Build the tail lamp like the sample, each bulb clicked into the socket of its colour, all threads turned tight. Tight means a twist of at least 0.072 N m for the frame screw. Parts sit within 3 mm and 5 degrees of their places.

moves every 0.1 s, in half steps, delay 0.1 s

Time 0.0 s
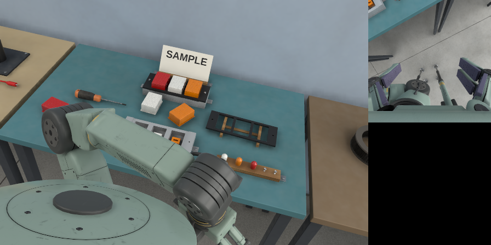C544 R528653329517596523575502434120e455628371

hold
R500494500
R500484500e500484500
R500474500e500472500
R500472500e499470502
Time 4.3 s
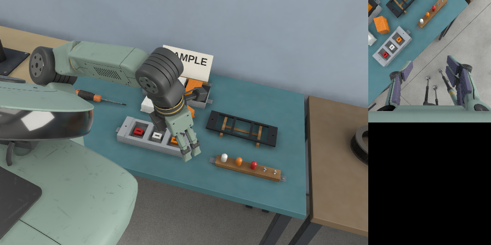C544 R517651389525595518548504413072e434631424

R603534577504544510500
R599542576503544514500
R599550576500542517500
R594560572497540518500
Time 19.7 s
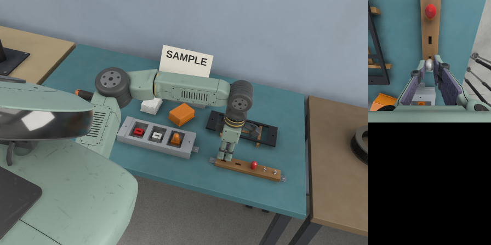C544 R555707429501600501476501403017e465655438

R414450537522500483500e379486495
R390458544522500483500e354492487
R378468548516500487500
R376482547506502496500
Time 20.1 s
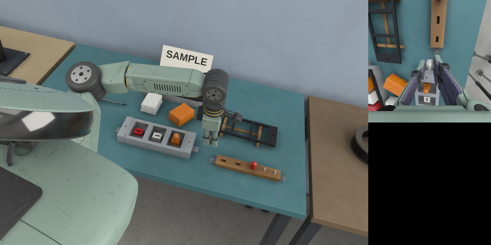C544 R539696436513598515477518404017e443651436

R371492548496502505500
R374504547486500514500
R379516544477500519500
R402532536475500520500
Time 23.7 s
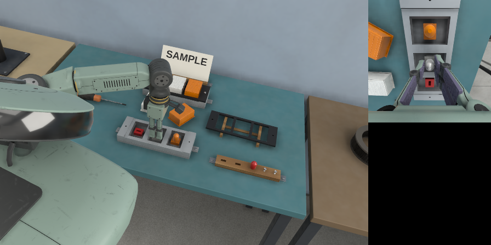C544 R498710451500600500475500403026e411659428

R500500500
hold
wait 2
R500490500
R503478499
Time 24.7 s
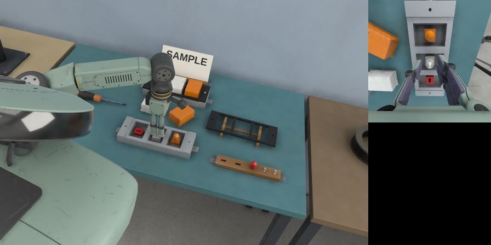C544 R501703450502600501476502403036e413656428

R616460462511500487500
R619472461511500489500
R624480459507500492500
R627484458505500493500e612482521
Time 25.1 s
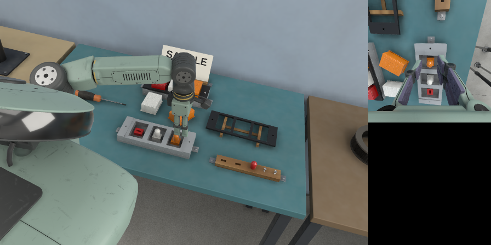C544 R522695443509599509476511404036e427649432

R627490458e625510526
R624496459500500500500e634516519
R625502457496500505500
R625508455493500508500
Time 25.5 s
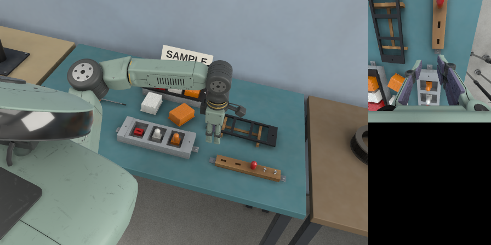C544 R547692434511599511476513404036e452649436

R620514457490500509500
R612522461487500510500
R586532472490500509500
R557536482493500508500
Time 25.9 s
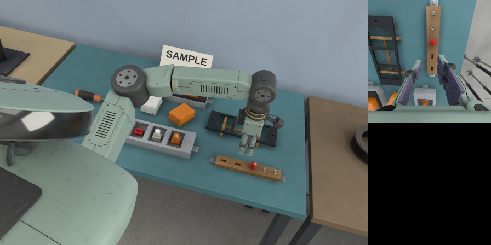C544 R572695425504600503476504403036e481650432

R527534491
R510528497
R499516502
hold
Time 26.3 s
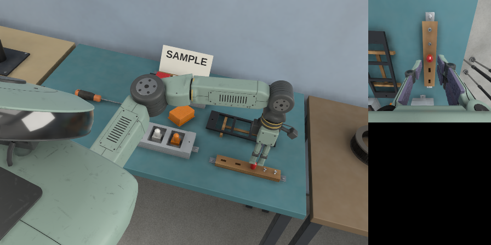C544 R580701423500600500476500403036e491653430

hold
R500500500
R500502500
R500510500
R500520500
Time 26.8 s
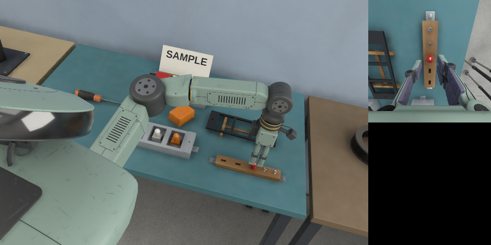C544 R580702423500600500476500403036e491654430

R500534500
R500542500
R498540499
R498528499
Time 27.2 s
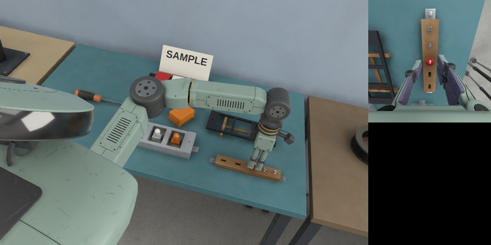C544 R580708423500600500476500403036e490656431

R500514500
hold
hold
hold
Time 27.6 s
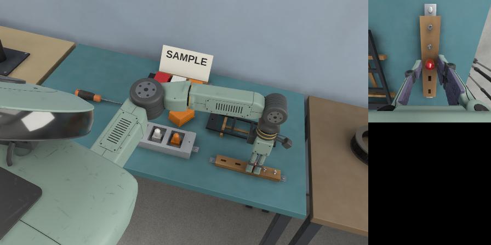C544 R580712423500600500476500403036e490658432

R500500500500500500464
hold
hold
hold
hold
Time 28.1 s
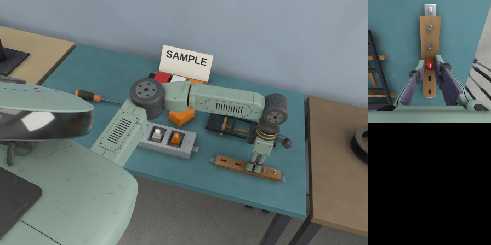C544 R580712423500600500476500403019e490658432

hold
hold
hold
hold
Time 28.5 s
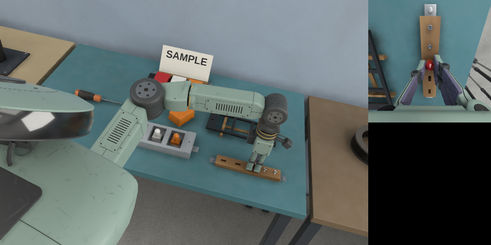C544 R580712423500600500476500403018e490658432

hold
R500496500
R500490500
R500480500
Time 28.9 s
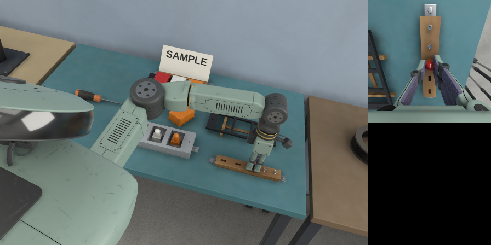C544 R580712423500600500476500403017e490658432

R500472500
R490462504503500497500
R472454510507500494500
R442450520513500488500
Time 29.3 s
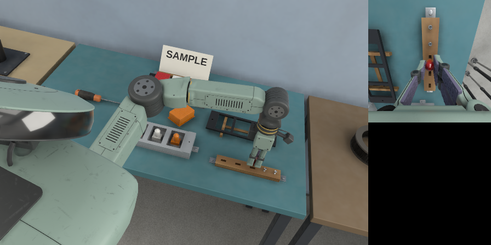C544 R579705423502600502476502403017e489655431

R412452532520500482500
R389458540523500481500
R376466541520500482500e341484514
R373476542517500485500e343500504
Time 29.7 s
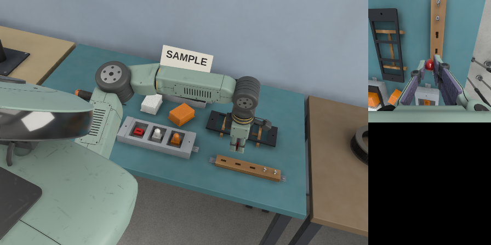C544 R560696430514598516477519404017e467648435

R373482544513500490500
R371486543507500494500
R369490543503500499500
R368494544497500503500
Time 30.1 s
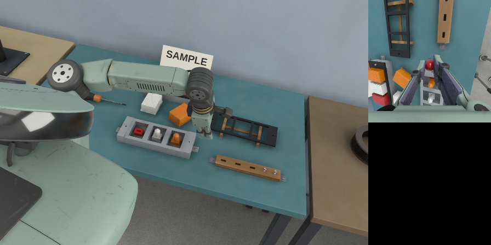C544 R534692438522595524479528406017e436649434

R369498543493500508500
R372504542487500512500
R370510541483500517500
R374518540479500520500
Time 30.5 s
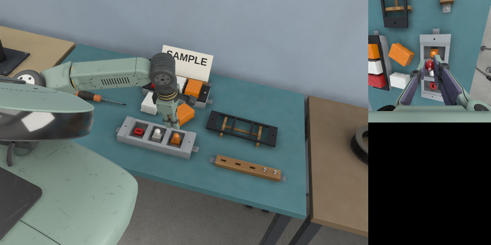C544 R507692447517597518477522405017e412655427

R377528539476500523500e452510470
R397538532477500521500e466490471
R431544522481500516500e481494484
R463544513489500511500
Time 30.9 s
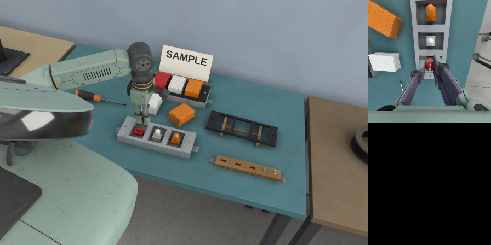C544 R484698454504600503476504403017e401657420

R485536505
R496522500499500502500
hold
hold
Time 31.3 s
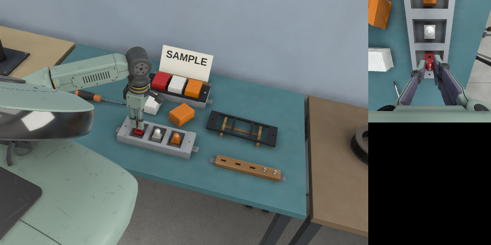C544 R481704455500600500475500403017e399658420

R502500501
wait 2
R500512500
R500522500
R500526500
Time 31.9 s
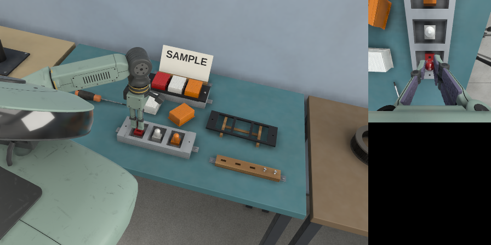C544 R481705455500600500475500403017e399659420

R500522500
R500514500
hold
hold
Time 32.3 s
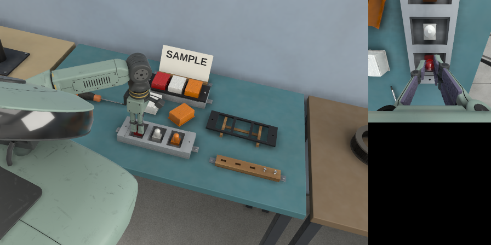C544 R482710455500600500475500403017e399661420

hold
R500508500
R500516500
R500522500
R500526500
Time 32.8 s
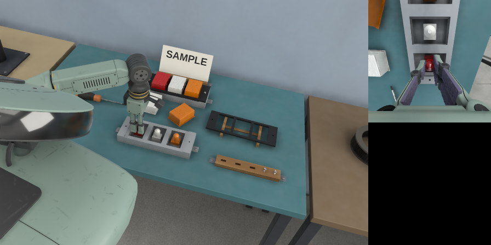C544 R482710455500600500475501403017e399661420

R500528500
hold
R500522500
R500514500
R500506500
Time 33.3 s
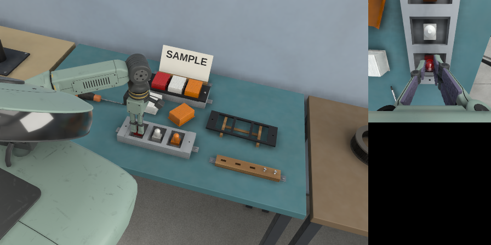C544 R482710455500600501475501403017e399661420

R500500500
hold
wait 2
R500508500
R500516500
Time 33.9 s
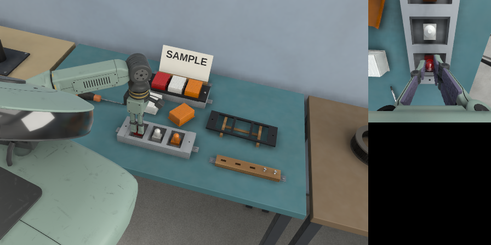C544 R482710455500600500475500403017e399661420

R500526500
R500536500
R500538500
R500536500
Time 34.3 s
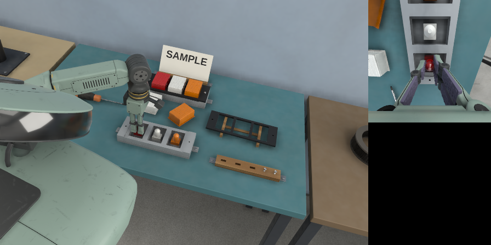C544 R481710455501600501476501403017e399661420

R500524500
R500512500
R500504500
R500498500
